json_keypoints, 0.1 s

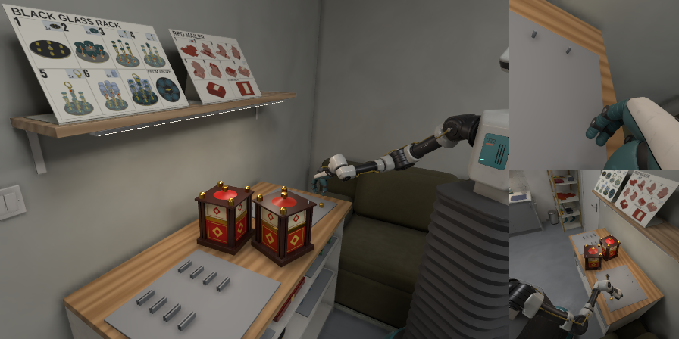R 359 -631 90, -1 0 -100, 24 -97 0, 41, tips 14 19 124, 24 75 125, 6 75 125, -10 41 66, -22 39 59. Base. Camera 1091 669 724, -25 -91 -33, -96 27 0
{"arm": {"points": [359.4, -631.2, 210.3, 351.5, -601.4, 90.3, 365.9, -661.0, 90.2], "thumb": [14.3, 18.6, 123.7], "index": [23.7, 75.0, 125.0], "middle": [6.0, 74.9, 125.0], "ring": [-10.1, 40.5, 65.8], "little": [-21.6, 39.5, 59.4]}, "base": [0.0, 0.0, 0.000]}

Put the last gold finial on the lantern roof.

{"arm": {"points": [351.6, -610.2, 184.7, 344.4, -580.8, 64.6, 359.4, -640.2, 64.9], "thumb": [14.4, 18.5, 123.8], "middle": [6.0, 74.4, 124.7], "ring": [-10.1, 40.7, 64.9], "little": [-20.9, 39.6, 58.7]}, "base": [-0.1, -0.1, 0.000]}
